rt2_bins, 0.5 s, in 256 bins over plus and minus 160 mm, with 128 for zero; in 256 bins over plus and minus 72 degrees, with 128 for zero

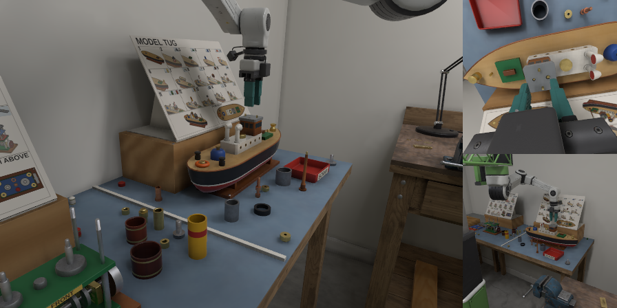R 654 -282 230, 0 0 -100, 21 98 0, 34. Base. Camera 426 627 376, 29 -90 -32, -95 -31 3

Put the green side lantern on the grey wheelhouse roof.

0 128 128 128 128 128 128 164 143 129 111
